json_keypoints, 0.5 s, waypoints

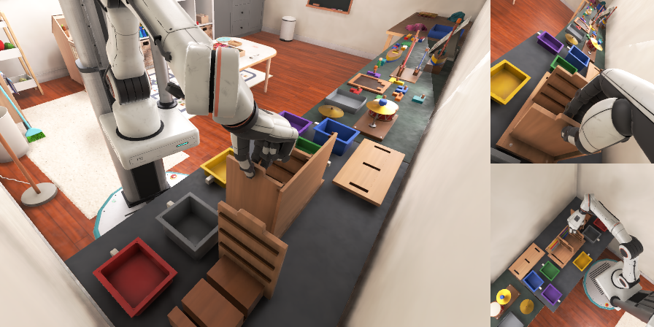R 606 110 236, 1 3 -100, -23 97 3, 6, tips 21 53 176, 33 80 178, 10 81 177, -15 61 79, -31 60 72. Base. Camera 937 -184 632, -59 47 -66, 58 81 6
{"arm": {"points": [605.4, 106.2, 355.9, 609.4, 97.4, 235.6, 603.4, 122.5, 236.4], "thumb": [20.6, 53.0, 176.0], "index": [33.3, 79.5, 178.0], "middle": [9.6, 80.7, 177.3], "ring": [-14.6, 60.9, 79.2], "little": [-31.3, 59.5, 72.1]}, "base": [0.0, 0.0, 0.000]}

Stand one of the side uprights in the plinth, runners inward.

{"arm": {"points": [605.8, 105.7, 357.2, 610.4, 95.4, 236.9, 603.8, 123.5, 237.7], "thumb": [20.5, 51.9, 176.0], "index": [33.3, 81.7, 178.2], "middle": [9.4, 82.9, 177.6], "ring": [-14.2, 60.7, 79.6], "little": [-30.1, 58.5, 72.7]}}
